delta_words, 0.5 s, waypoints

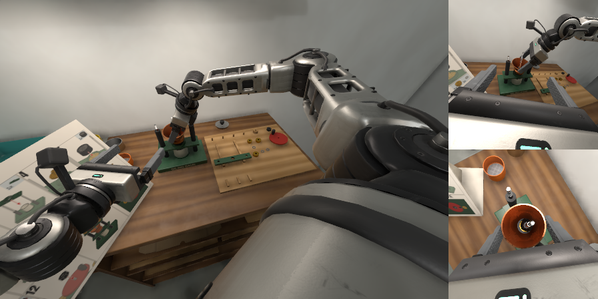R -183 345 461, -49 85 17, 7 -16 99, 85. L -208 260 260, 10 17 98, 99 0 -10, 106. Base. Head -44 44. Camera 501, 0 69 72, 100 0 0

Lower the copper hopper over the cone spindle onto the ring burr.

R right 1 down 1 away 6 tipnear 2 close 10 L right 0 B500500500
